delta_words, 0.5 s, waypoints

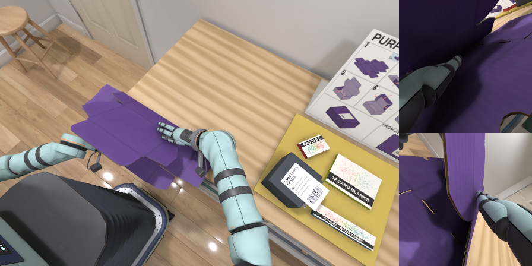R -58 607 216, -13 98 17, -85 -20 50, 21, tips 36 92 60, 22 121 81, 3 129 85. L -221 673 222, 42 91 -5, -70 29 -66, 25, tips 46 -87 63, 24 -118 84, 2 -131 82. Base. Camera 1440, 1 93 38, 100 -1 0

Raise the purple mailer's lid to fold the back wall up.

R right 9 up 9 away 3 tipnear 10 cw 7 tipleft 5 open 1t505499501i501500500m500500500 L down 14 near 2 tipnear 3 cw 1 tipleft 3 close 15t500500500i499501501m498529523 B500500500
